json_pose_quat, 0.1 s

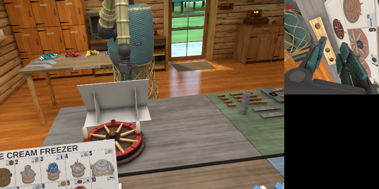R 509 -157 183, 0 0 -100, 73 -68 0, 34. Base. Camera 1771 -343 696, -88 20 -43, 24 97 -5
{"arm": {"position": [0.509, -0.157, 0.183], "rotation": [0.001, 0.917, 0.399, -0.001], "gripper": 0.034}, "base": [0.000, 0.000, 0.000]}

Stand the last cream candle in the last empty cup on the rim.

{"arm": {"position": [0.477, -0.156, 0.140], "rotation": [0.000, 0.917, 0.399, -0.001]}}
